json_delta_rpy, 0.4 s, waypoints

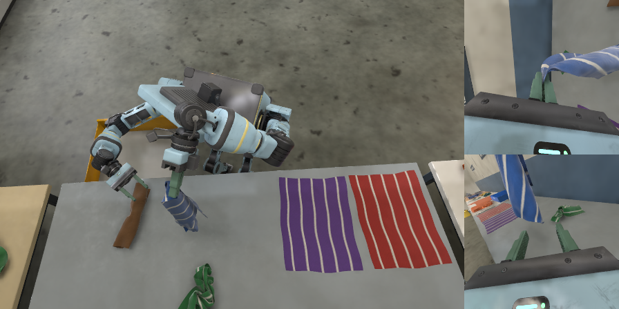R 545 -183 1027, 32 93 -20, 95 -33 0, 56. L 568 77 1353, 81 1 -59, -59 0 -81, 2. Base. Camera 707 327 2000, -41 -20 -89, -34 94 -5

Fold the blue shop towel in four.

{"right": {"position": {"x": -0.2, "y": 0.2, "z": -0.2}}, "left": {"position": {"x": -0.1, "y": -0.1, "z": 0.1}, "rotation": {"roll": 0.0, "pitch": -0.1, "yaw": 0.0}, "grip": 0.00}}
